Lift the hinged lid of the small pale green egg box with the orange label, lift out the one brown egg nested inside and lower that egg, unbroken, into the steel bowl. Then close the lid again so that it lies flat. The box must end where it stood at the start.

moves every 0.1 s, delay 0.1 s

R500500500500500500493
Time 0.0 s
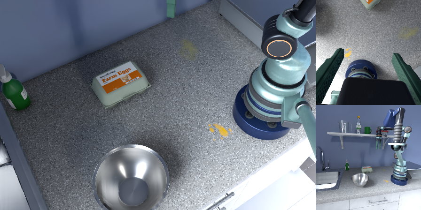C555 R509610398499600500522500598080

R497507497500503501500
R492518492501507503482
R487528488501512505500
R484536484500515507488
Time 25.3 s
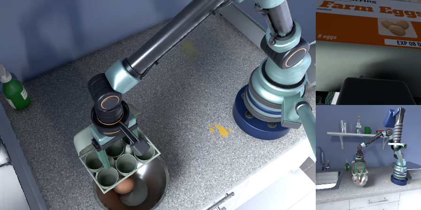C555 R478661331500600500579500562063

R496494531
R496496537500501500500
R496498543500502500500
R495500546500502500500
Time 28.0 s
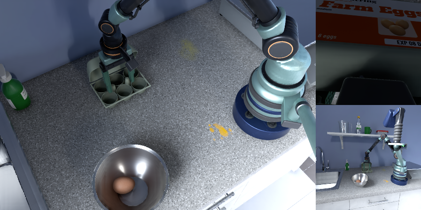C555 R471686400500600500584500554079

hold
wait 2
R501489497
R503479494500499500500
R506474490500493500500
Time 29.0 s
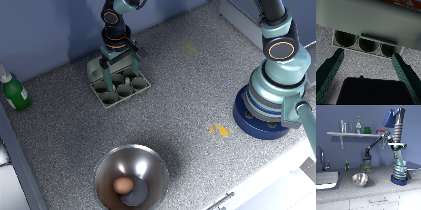C555 R476671392499600500570500571079

R510480487500481500500
R508485491500481500500
R506490495500482500500
R505493497500482500500
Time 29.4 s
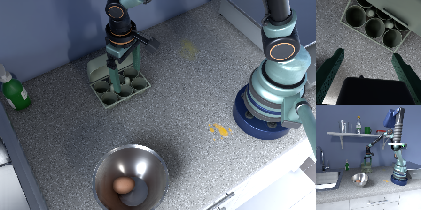C555 R479664388499600500548500588079

R505494499500482500500
R505494499500482500500
R505495499500482500500
R504495499500482501500
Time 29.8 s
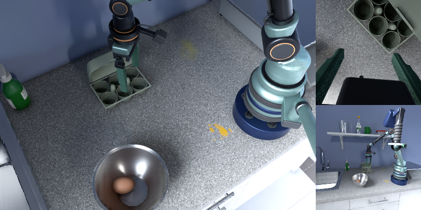C555 R481661388499600500522500598079

R504495499500481501500
R504495499500482500500
R505494499500482500500
R505494499500481501500
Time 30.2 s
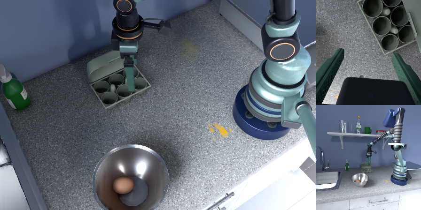C555 R483659387498600500495500600079

R505495499500481501500
R504495499500482500500
R504495499500482500500
R504495499500482501500
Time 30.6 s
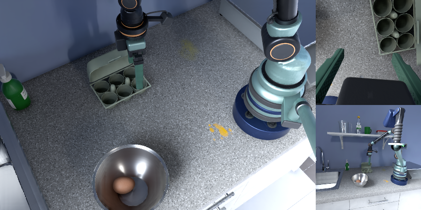C555 R485657387497600500467499594079

R505495499500483501500
R504495499500485500500
R502497500500489500500
R501498500
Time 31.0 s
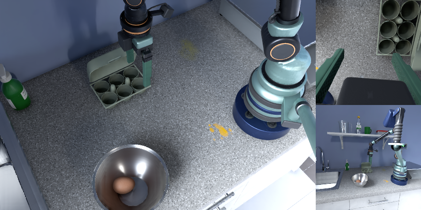C555 R487655386496600500447498585079

R501499500500499500500
R500500500
hold
R498501502
R490501509500500501500
